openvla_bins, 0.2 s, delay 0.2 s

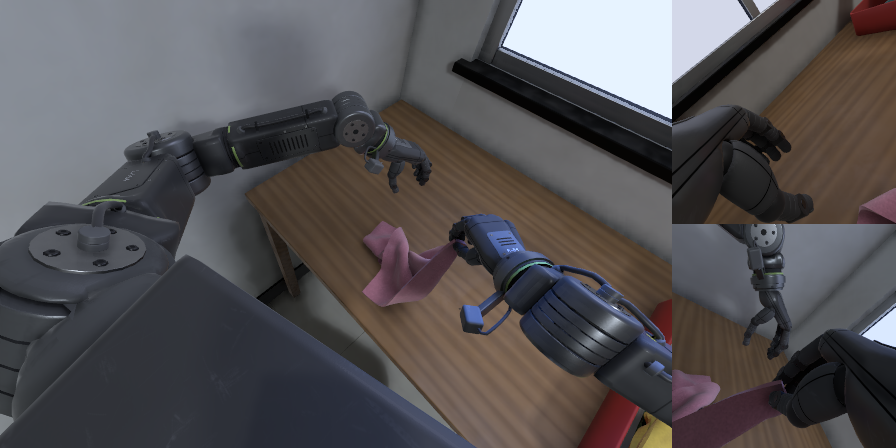R 192 32 465, -5 18 98, -11 -98 17, 0, tips 13 36 102, 17 49 105, 4 48 105, -11 42 102, -24 44 92. L 151 -83 614, 18 63 75, -94 33 -5, 44, tips 13 -11 105, 18 -67 105, 3 -67 105, -11 -68 102, -23 -70 92. Base. Head 32 57. Camera 614, 0 -54 -84

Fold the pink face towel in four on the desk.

153 121 107 126 134 135 0 128 128 128 128 128 128 128 128 128 128 128 128 128 128 128 128 128 128 128 128 128 139 128 128 128 128 128 128 128 128 128 128 128 128 128 128 128 128 128 128 128 128
